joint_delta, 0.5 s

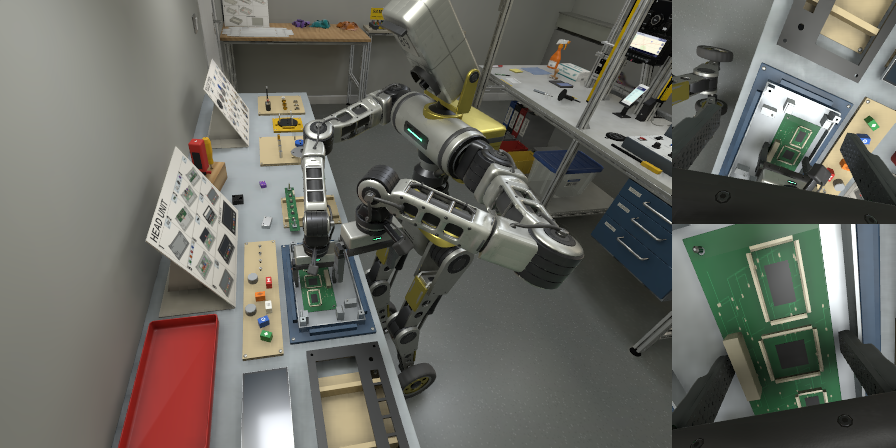R joints 81 -11 -107 62 -91 72 -5, 427 110 876, 0 0 -100, 98 -19 0, 96. L joints 104 68 -91 116 100 -98 -41, 380 290 1093, 0 0 -100, 100 0 0, 110. Torso joints 474. Base. Camera 653 736 1645, -31 -70 -64, -93 37 5

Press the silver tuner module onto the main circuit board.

R558576529601521530515500 B500500500
